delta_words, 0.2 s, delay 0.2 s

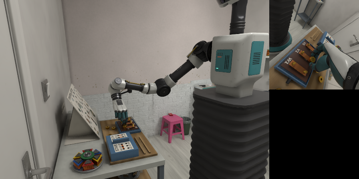R -85 430 983, -1 100 -1, 41 -1 -91, 24, tips 15 27 124, 24 66 125, 7 66 125, -10 40 66, -21 39 60. Base. Camera 493, -1 23 97, 100 3 0

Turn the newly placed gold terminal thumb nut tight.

R right 1 away 2 ccw 2 tipright 1 close 19t500508498i499495499m500495499r500500498l500501499 B500500500
